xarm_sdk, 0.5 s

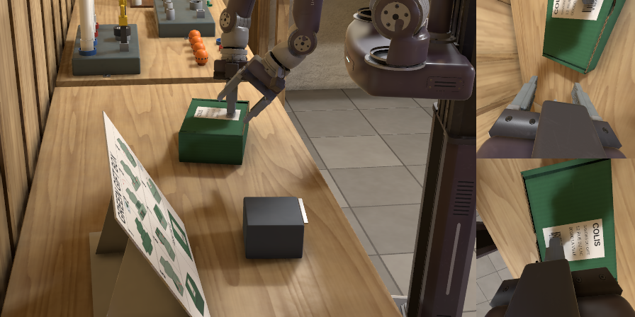R 428 -36 893, 0 34 -94, 100 1 0, 0. L 406 125 960, 66 0 -75, -75 0 -66, 70. Base. Camera 288 1740 1568, 6 -91 -42, -100 -8 2
right.set_servo_cartesian([427.8, -35.9, 892.8, 179.8, -19.7, 90.4])
right.set_gripper_position(0)
left.set_servo_cartesian([406.1, 125.4, 960.1, -139.0, 0.0, -90.3])
left.set_gripper_position(635)
base.move(0.0, 0.0, 0.0)

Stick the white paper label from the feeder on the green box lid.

right.set_servo_cartesian([433.8, -47.0, 923.9, 180.2, -16.6, 90.2])
right.set_gripper_position(362)
left.set_servo_cartesian([409.5, 125.2, 958.4, -139.0, 0.0, -90.4])
base.move(0.1, 0.0, 0.0)
